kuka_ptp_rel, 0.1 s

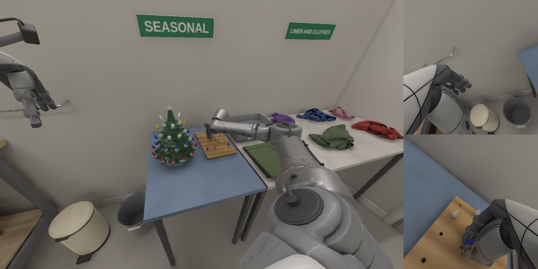R joints 44 72 -53 81 54 -51 49, 721 -584 48, 0 0 -100, 94 -35 0, 5, tips 17 40 134, 26 61 136, 7 62 134, -11 43 66. L joints 105 51 -58 86 -102 96 -124, 629 72 443, 0 0 -100, -100 0 0, 104, tips 9 10 133, 25 -112 135, 6 -113 135, -11 -113 131. Torso joints 668. Base. Head -37 33. Camera 127 -56 587, 66 -51 -55, -61 -80 0

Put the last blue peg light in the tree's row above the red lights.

R: PTP_REL {A1 0.62, A2 1.19, A3 0.83, A4 1.65, A5 1.00, A6 -1.38, A7 0.19}
R: GRIP(0.0)
R: SET_thumb({thumb_x 0.0, thumb_y 1.3, thumb_z -0.9})
R: SET_index({index_x 0.2, index_y -2.4, index_z -1.4})
R: SET_middle({middle_x 0.1, middle_y -0.6, middle_z -1.0})
R: SET_ring({ring_x 0.0, ring_y 1.0, ring_z -1.2})
